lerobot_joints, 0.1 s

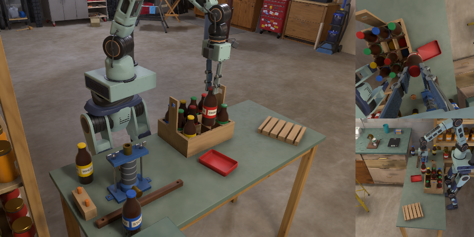R joints -25 16 -9 104 3 59 -69, 469 132 318, 1 0 -100, 99 -12 1, 28. Torso joints 433. Base. Camera 1118 -751 779, -60 64 -49, 71 70 5
{"j1.pos": -24.7, "j2.pos": 16.5, "j3.pos": -9.4, "j4.pos": 103.6, "j5.pos": 2.9, "j6.pos": 59.5, "j7.pos": -68.6, "grip.pos": 20, "t1.pos": 432.6, "forward.pos": 0.0, "left.pos": 0.0, "turn_left.pos": 0.0}

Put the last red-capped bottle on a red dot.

{"j1.pos": -29.4, "j2.pos": 15.6, "j3.pos": -7.1, "j4.pos": 104.4, "j5.pos": 2.3, "j6.pos": 59.5, "j7.pos": -61.5, "grip.pos": 0, "t1.pos": 432.8, "forward.pos": 0.0, "left.pos": 0.1, "turn_left.pos": 0.0}
